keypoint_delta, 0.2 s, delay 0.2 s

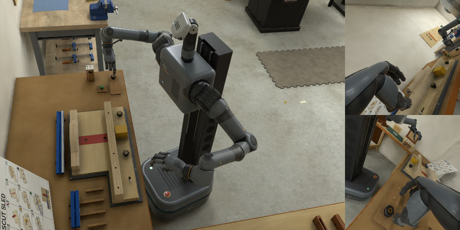R -266 1366 1665, 0 100 -4, 22 -3 -98, 32, tips 17 13 124, 26 79 125, 6 44 75, -13 40 66. L 47 1249 887, -60 74 29, 67 67 -32, 45, tips 17 -16 123, 26 -77 125, 6 -77 125, -15 -78 121. Base. Camera 1454, 6 72 69, 100 -8 0

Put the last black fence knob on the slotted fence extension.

R500519502494500503506500497t500499500i500500499m500501500r500500500 L500500500500500500500500500t500501500i500501500m500500500r500501500 B500500500
